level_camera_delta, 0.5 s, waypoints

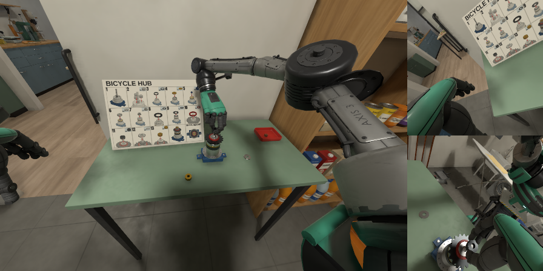R 61 292 432, 0 100 -1, 44 -1 -90, 17, tips 16 30 124, 24 62 125, 7 63 125, -10 43 56, -22 41 51. L -354 253 178, 0 100 0, 41 0 -91, 96, tips 15 12 123, 21 -106 124, 4 -106 125, -13 -107 122, -28 -104 102. Base. Camera 448, 3 61 79, 100 -6 0

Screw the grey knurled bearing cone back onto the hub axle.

R500522500500504500485t502520494i498490496m499491496r500499500l501499500 L500500500 B500500500
